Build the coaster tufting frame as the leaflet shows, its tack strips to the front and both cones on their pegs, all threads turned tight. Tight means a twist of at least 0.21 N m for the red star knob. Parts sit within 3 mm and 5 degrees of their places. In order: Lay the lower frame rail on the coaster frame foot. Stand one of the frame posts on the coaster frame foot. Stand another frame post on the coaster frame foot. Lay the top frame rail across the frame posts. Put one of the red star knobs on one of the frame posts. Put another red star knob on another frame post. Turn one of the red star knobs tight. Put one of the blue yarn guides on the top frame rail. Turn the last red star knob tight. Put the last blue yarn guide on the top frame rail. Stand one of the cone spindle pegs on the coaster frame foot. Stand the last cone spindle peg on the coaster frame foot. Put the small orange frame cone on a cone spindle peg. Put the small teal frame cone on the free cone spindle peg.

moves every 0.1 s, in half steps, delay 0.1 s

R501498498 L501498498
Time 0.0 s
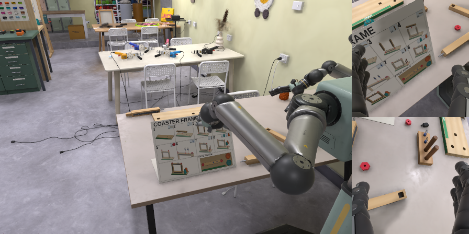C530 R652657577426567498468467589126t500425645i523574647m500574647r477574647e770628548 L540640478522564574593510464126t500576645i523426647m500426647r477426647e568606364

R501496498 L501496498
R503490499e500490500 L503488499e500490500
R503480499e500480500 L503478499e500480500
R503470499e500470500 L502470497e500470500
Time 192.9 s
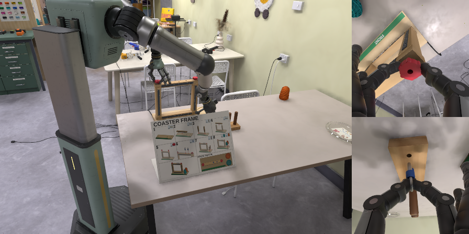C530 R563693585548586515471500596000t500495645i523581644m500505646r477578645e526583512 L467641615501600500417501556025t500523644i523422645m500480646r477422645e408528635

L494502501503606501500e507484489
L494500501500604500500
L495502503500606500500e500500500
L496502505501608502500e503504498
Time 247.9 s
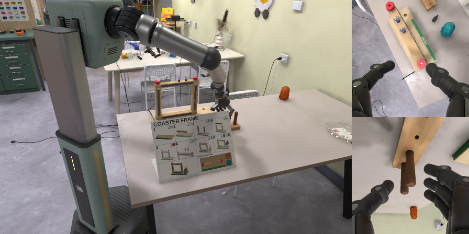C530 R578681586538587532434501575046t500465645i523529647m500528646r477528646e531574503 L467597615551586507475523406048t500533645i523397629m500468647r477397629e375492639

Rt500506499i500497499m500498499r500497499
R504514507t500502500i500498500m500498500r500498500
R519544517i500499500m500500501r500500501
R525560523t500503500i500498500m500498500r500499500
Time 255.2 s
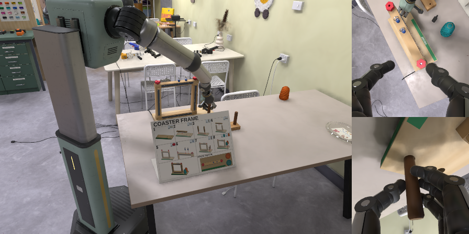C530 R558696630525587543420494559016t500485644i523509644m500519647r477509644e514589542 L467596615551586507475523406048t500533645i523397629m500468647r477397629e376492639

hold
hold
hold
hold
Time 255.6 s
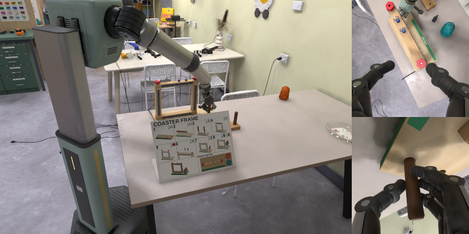C530 R558697630525587543420494559016t500485644i523509644m500519647r477509644e513590543 L467596615551586507475523406048t500533645i523397629m500468647r477397629e376492639

R496500498498500501500t500503499m500493498
Rt500499500m500499500
Ri500501500m500501500r500501500
R496498498t500499500
Rt500499500i500502500m500501500r500502500
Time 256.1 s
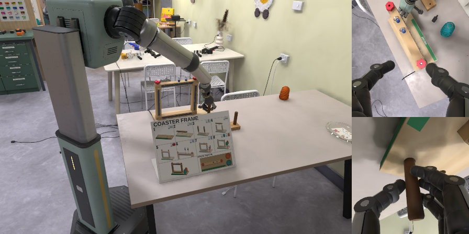C530 R558698630525587542420494559018t500484644i523509644m500520647r477509644e513590544 L467597615551586507475523406048t500533645i523397629m500468647r477397629e376492639

R498494497t500499500i500502500m500501500r500502500
R493480492t500495500i500506501m500505500r500506501
R487462482t500491500i500512501m500507499r500512501
R480438470t500489501i500515502m500509500r500515502e551466436
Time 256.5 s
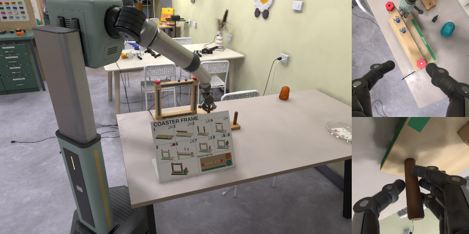C530 R558696629525587542420495559022t500482644i523512644m500522647r477511644e514589542 L467597615551586507475523406048t500533645i523397629m500468647r477397629e376492639

R477418465502500499500m500505499r500512501e555456427
R480396470504500500500t500494500i500507501m500502500r500508501e551450432
R486384480505500501500m500499500
R493376492507498500500t500498500i500502500
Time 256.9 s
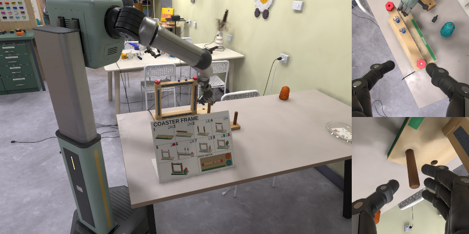C530 R554680623526586543420494560039t500472645i523526646m500529647r477526646e526580525 L467596615551586507475523406048t500533645i523397629m500468647r477397629e376492639

R497376499507498500500
R500374504507498500500
R501376506507498500500
R502380508507498500500
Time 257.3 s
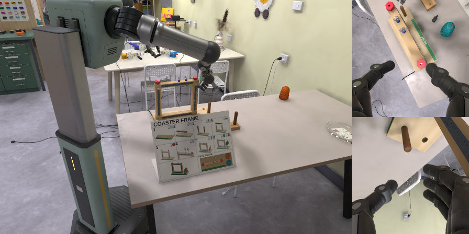C530 R554653622525584548419491558039t500471645i523528646m500528647r477528646e532569515 L467596615551586507475523406048t500533645i523397629m500468647r477397629e375492639

R501392506505500501500e512458493
R499436503503500501500
hold
hold
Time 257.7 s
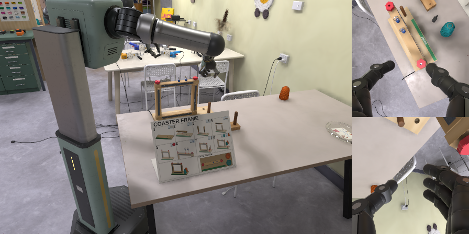C530 R554632623525582552419488557039t500471645i523528646m500528647r477528646e535561511 L467596615551586507475523406048t500533645i523397629m500468647r477397629e375492639

hold
hold
hold
hold
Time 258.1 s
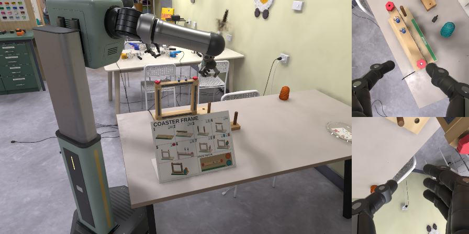C530 R554632623524582552419488557039t500471645i523528646m500528647r477528646e535561511 L467596615551586507475523406048t500533645i523397629m500468647r477397629e375492639

R496498500
hold
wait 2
B497500501
B489500502
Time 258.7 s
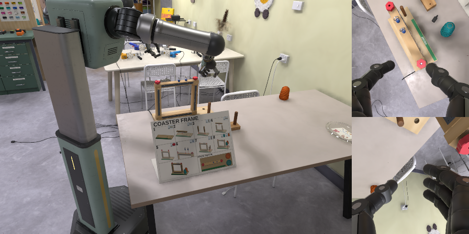C530 R554632623524582552419488557039t500471645i523528646m500528647r477528646e535561512 L467596615551586507475523406048t500533645i523397629m500468647r477397629e375492639

B477501505
B466502508
B455502510
L489494492502500499500 B447502512
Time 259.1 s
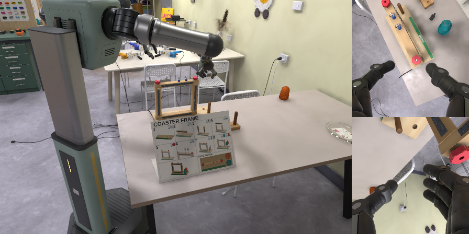C530 R548633619523582552418488556039t500471645i523528646m500528647r477528646e530561506 L461597610550586508476522406048t500533645i523397629m500468647r477397629e369492631

B440502514
B436502515
B437502515
B436502515
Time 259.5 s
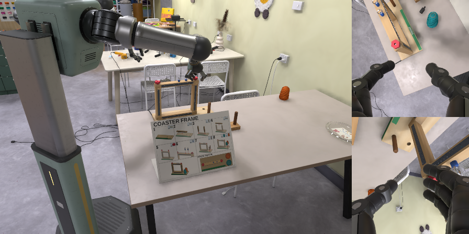C530 R529632603522582553416488553039t500471645i523528646m500528647r477528646e517561491 L442596590550586511480523405048t500533645i523397629m500468647r477397629e350492609

B440502514
B444502513
B453502511
B462502508
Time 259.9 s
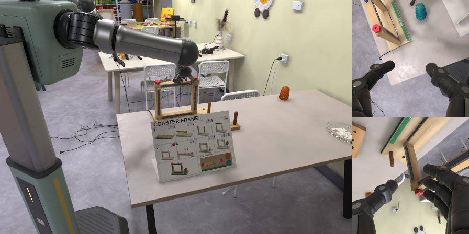C530 R511632587519582554414488549039t500471645i523528646m500528647r477528646e503561474 L425596571550586513484523404048t500533645i523397629m500468647r477397629e332492585

B473501506
B484500504
B494499502
B493495502
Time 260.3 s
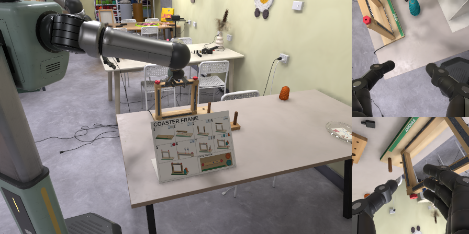C530 R503632579518582555413488547039t500471645i523528646m500528647r477528646e497561467 L417596561549586514486523404048t500533645i523397629m500468647r477397629e324493574

B486489504
B476481507
B467475509
B459469512
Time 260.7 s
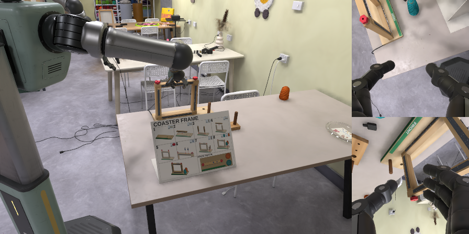C530 R503633576517582554412488546039t500471645i523528646m500528647r477528646e499561461 L417597557549586513487522403048t500533645i523397629m500468647r477397629e324492566

B454465513
B451461515
B450461515
B448459516
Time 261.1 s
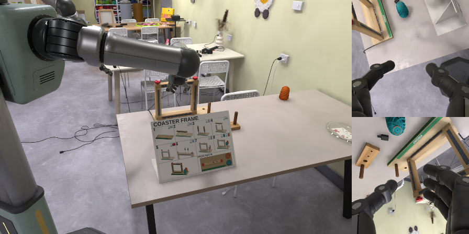C530 R504632555515582556410488543039t500471645i523528646m500528647r477528646e504561442 L419596532549586516491523403048t500533645i523397629m500468647r477397629e325492541

B449460515
B453463514
B456466513
B461469512
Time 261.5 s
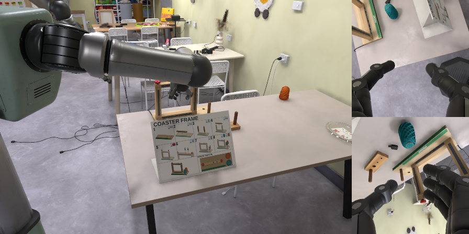C530 R506632535513582556409488539039t500471645i523528646m500528647r477528646e511561423 L422596509548586518495523403048t500533645i523397629m500468647r477397629e328492513

B468475509
B476482507
R497500503 B485489505
B493494502
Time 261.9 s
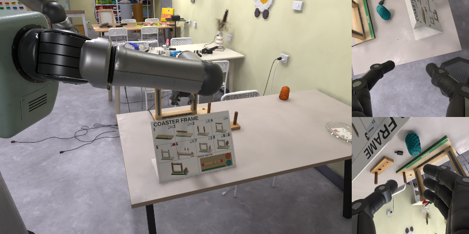C530 R508632522511582557407488536039t500471645i523528646m500528647r477528646e516561410 L425596492547586520498523403048t500533645i523397629m500468647r477397629e330493494

B497494501
B497488502
B493477504
B489467505
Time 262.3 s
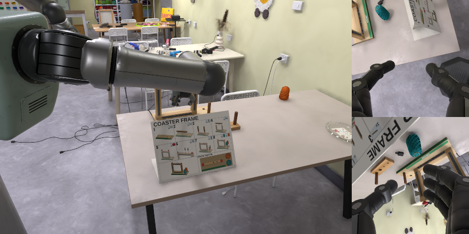C530 R508632521511582556407488535039t500471645i523528646m500528647r477528646e518561407 L426597492547586520499523403048t500533645i523397629m500468647r477397629e332493490

B486458506
B484451507
B482447508
B481444508
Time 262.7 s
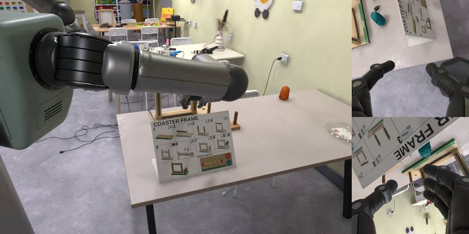C530 R522632511510582557407488534039t500471645i523528646m500528647r477528646e533561398 L440596480547586521501523403048t500533645i523397629m500468647r477397629e346492479

B481442509
B482442509
L499498496 B483447508
B484451507
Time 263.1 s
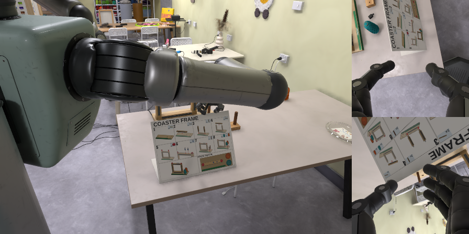C530 R540632500508582557406488531039t500471645i523528646m500528647r477528646e554561387 L458597467546586522503523403048t500533645i523397629m500468647r477397629e364492463

B486457506
B488463506
B491473504
B494482503
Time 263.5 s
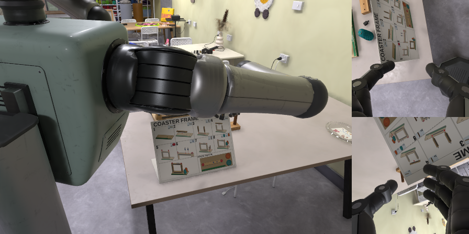C530 R554632491507582557405488529039t500471645i523528646m500528647r477528646e570561379 L474596456545586523505523403048t500533645i523397629m500468647r477397629e379492450

hold
B501496501
B505491501
B508483503
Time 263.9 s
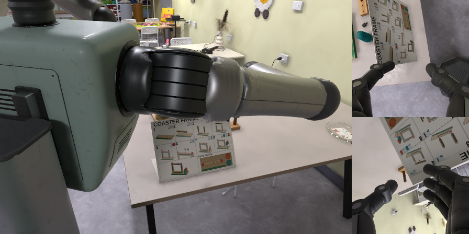C530 R558632489507582557405488529039t500471645i523528646m500528647r477528646e575561378 L477596454545586523506523403048t500533645i523397629m500468647r477397629e383492448

B511476505
B514468506
B518461507
B520456508
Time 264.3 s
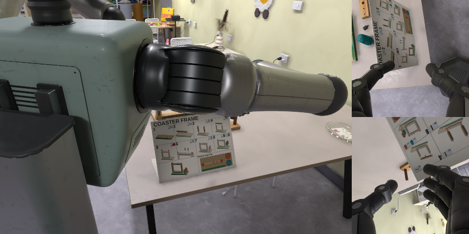C530 R566632493506582557405488527039t500471645i523528646m500528647r477528646e585561382 L486596457545586524507523403048t500533645i523397629m500468647r477397629e393492449

B522453509
B525447510
B526445510
B527442511
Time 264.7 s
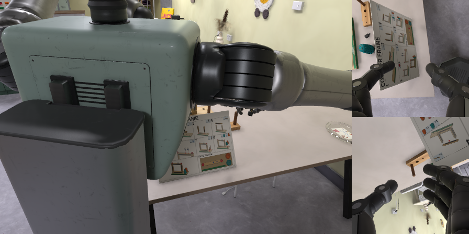C530 R585632501504582557404488525039t500471645i523528646m500528647r477528646e607561390 L506596463545586525510523403048t500533645i523397629m500468647r477397629e413492453

B528440511
B528439511
B528440511
B529439512
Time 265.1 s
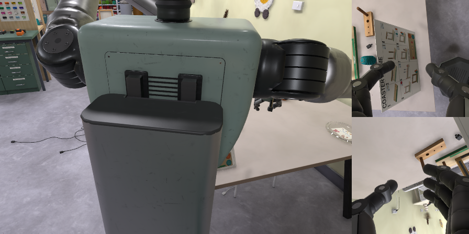C530 R608633512502582557403488522039t500471645i523528646m500528647r477528646e633561401 L531597471543586526513523404048t500533645i523397629m500468647r477397629e437492457

B527441512
B526444510
B524449509
B522453509
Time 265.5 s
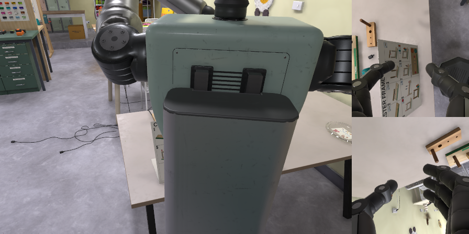C530 R630632524500582557402488518039t500471645i523528646m500528647r477528646e659561414 L554597480543586528516523404048t500533645i523397629m500468647r477397629e461492463

B519458508
B517464507
B514470506
B511476504
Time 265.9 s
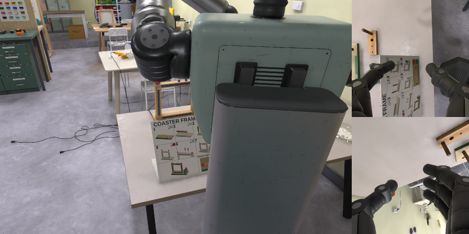C530 R646632532499582557402488516039t500471645i523528646m500528647r477528646e677561424 L571597487542586529519523404048t500533645i523397629m500468647r477397629e478492468

B507484503
B504492502
B502497501
B503496501
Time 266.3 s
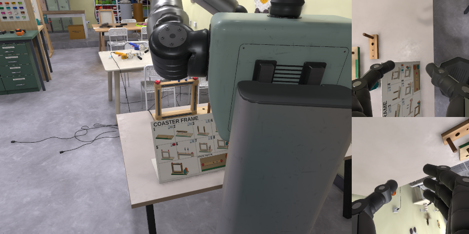C530 R652633536498582557402488515039t500471645i523528646m500528647r477528646e685561428 L578597490541586529520523405048t500533645i523397629m500468647r477397629e485492470

B506492503
B510487505
B515482507
B519478508
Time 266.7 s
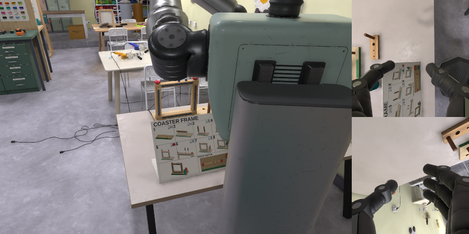C530 R653631539498582558402488514039t500471645i523528646m500528647r477528646e687561431 L578596492542586530521523405048t500533645i523397629m500468647r477397629e488492472

B522474510
B524470511
B527467513
B531464514
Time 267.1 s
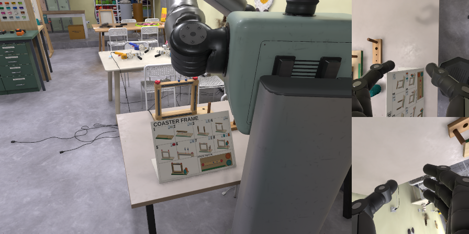C530 R661633551496582557401488511039t500471645i523528646m500528647r477528646e698561443 L588597502540586531523523405048t500533645i523397629m500468647r477397629e497492478

B534460516
B536458516
B539454517
B541451519
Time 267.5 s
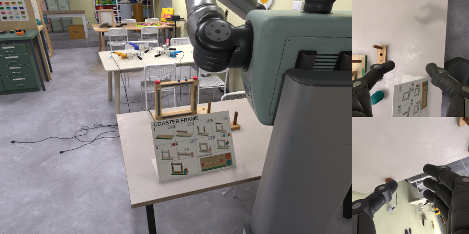C530 R671632568494582557401488507039t500471645i523528646m500528647r477528646e712561463 L600596516539586533528523407048t500533645i523397629m500468647r477397629e510492488

B542450520
B544449520
B546446521
B547445521
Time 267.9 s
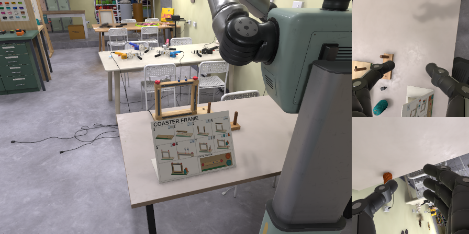C530 R683632591490582557401488501039t500471645i523528646m500528647r477528646e731561489 L616596535537586535533523408048t500533645i523397629m500468647r477397629e527492502

B548444521
B548444522
B547444522
B548443522
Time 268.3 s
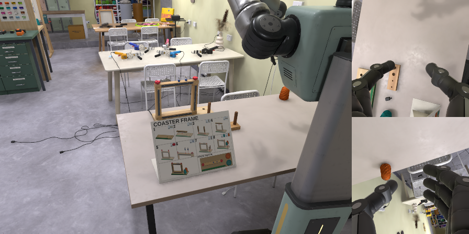C530 R694633619487582556401488494039t500471645i523528646m500528647r477528646e748561519 L631597558535586537539523411048t500533645i523397629m500468647r477397629e545492519

B547445521
B547445521
B545448520
B545448520
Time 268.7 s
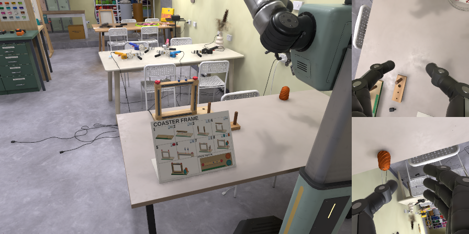C530 R704632646483582555402488488039t500471645i523528646m500528647r477528646e765561550 L645597581532586540545523414048t500533645i523397629m500468647r477397629e561492537

B542451519
B540452519
B538455518
B535458516
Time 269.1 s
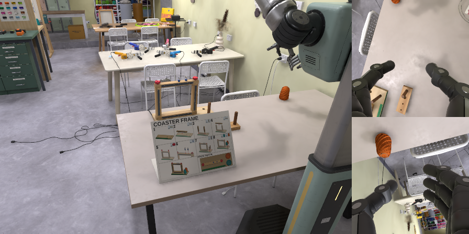C530 R711632671480582554402488482039t500471645i523528646m500528647r477528646e777561579 L656597603530586541550523416048t500533645i523397629m500468647r477397629e575492554

B533461515
B530464514
B527468512
B524472511
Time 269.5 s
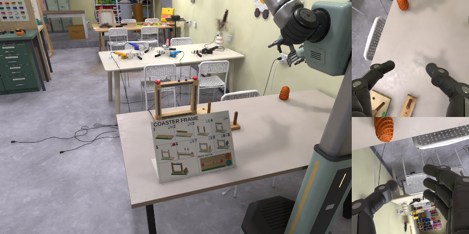C530 R715632691477582553403488477039t500471645i523528646m500528647r477528646e786561603 L663596621528586543554523419048t500533645i523397629m500468647r477397629e585492568

B521475510
B516480508
B513485506
B510488504
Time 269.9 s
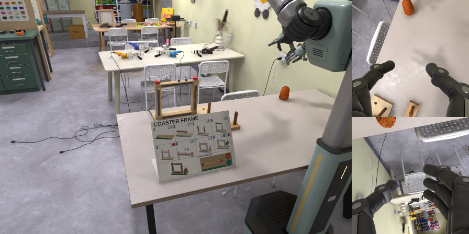C530 R718633705476582552404488474039t500471645i523528646m500528647r477528646e791561618 L668597632526586543556523420048t500533645i523397629m500468647r477397629e591492577

B506492502
hold
hold
hold
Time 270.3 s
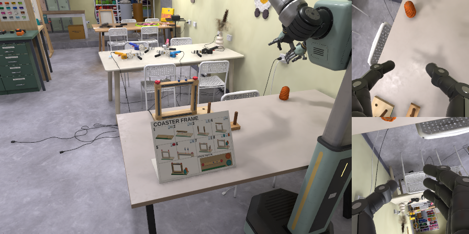C530 R719632709475582552404488474039t500471645i523528646m500528647r477528646e793561622 L669597636526586544557523421048t500533645i523397629m500468647r477397629e593492580

hold
hold
hold
hold
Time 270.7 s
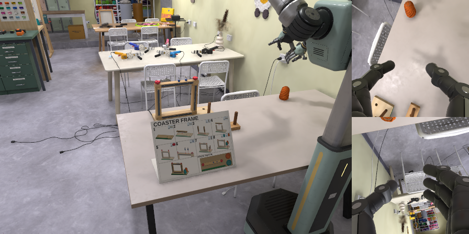C530 R718632708475582552404488474039t500471645i523528646m500528647r477528646e793561622 L669596635526586544557523421048t500533645i523397629m500468647r477397629e593492580

hold
hold
hold
Lt500502500i500501501m500498500r500502501
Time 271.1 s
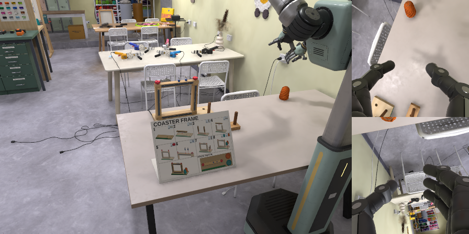C530 R719632708475582552404488474039t500471645i523528646m500528647r477528646e793561622 L669597636526586544557523421048t500533645i523397629m500468647r477397629e593492580

Lt500513503i500508506m500488502r500508506
Lt500524504i500518513m500473503r500518513
Lt500534501i500524515m500468501r500523515
Lt500530498i500521512m500470497r500521512
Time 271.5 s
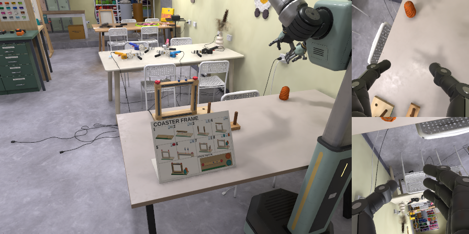C530 R719632708475582552404488474039t500471645i523528646m500528647r477528646e793561622 L669597636526586544557523421070t500543648i523405635m500456649r477405635e593492580

hold
Lt500512497
Lt500508498
Lt500504499
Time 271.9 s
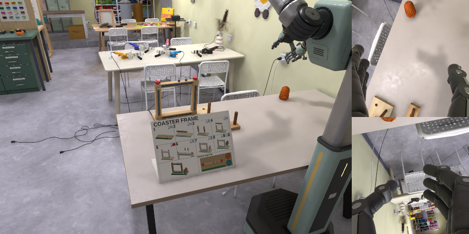C530 R719632708475582552404488474039t500471645i523528646m500528647r477528646e793561622 L669597635526586544557523421126t500571646i523425646m500428647r477425646e593492580

R499498497 L483514487498488495500t500498499i500504500m500504500r500504500
L458542469491466484500t500493500i500508500m500507500r500508500
L434566454485442473500t500490499i500510500m500510500r500510500
L421578444482422463500t500490500i500510500m500510500r500510500
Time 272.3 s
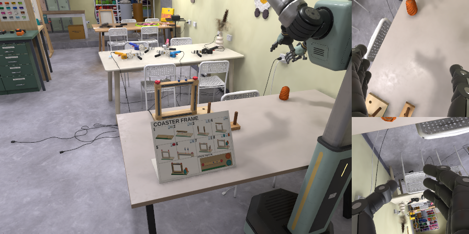C530 R719632708475582552404488474039t500471645i523528646m500528647r477528646e793561622 L666601633525586544566518427123t500572646i523430647m500431647r477430647e589495580

L423576445481412459500t500491500i500510500m500511500r500510500e433568490
L430572448480408456500t500493500i500510500m500511500r500510500e425586482
L438568451478408455500t500494500i500511500m500511500r500511500e419602471
L437568452479404454500t500494499i500511500m500511500r500511500e416616455
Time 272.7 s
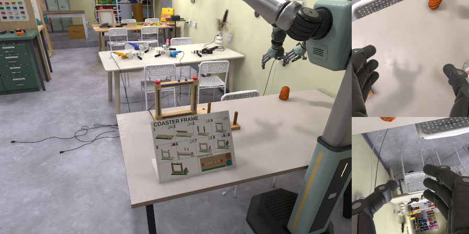C530 R718632708475582552404488474039t500471645i523528646m500528647r477528646e793561622 L649617622522585547597485482100t500561646i523443647m500444647r477443647e573511577

L438562455483404455500t500493499i500511500m500511500r500511500e429600445
L441562454482404452500t500492499i500511500m500512500r500511500e431600433
L442560456484406453500t500491500i500511500m500512500r500511500e439592419
L441560458486404454500t500491500i500511500m500512500r500512500
